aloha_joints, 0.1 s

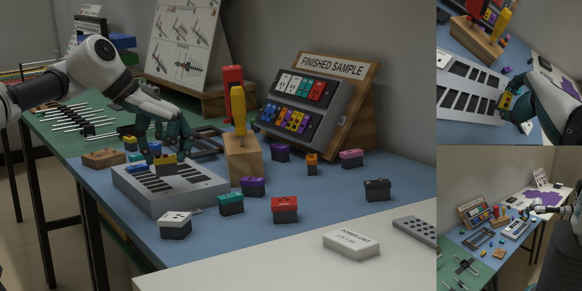R joints -19 38 117 5 -71 56, 355 -422 106, -1 -1 -100, 81 -58 0, 40, tips 15 19 124, 24 74 125, 7 74 125, -10 42 56, -22 42 51. Torso joints 443. Base. Camera -455 -1461 455, 65 72 -25, 72 -69 -10
[-0.331, 0.668, 2.048, 0.092, -1.245, 0.981, 0.42, 0.015, 0.019, 0.124, 0.024, 0.074, 0.125, 0.007, 0.074, 0.125, -0.010, 0.042, 0.056, -0.022, 0.042, 0.051, 0.443, 0.000, 0.000, 0.000]

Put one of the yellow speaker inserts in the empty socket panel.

[-0.353, 0.612, 2.061, 0.136, -1.137, 0.767, 0.26, 0.016, 0.036, 0.121, 0.023, 0.065, 0.123, 0.006, 0.065, 0.123, -0.011, 0.042, 0.057, -0.022, 0.042, 0.051, 0.443, 0.000, 0.000, -0.001]
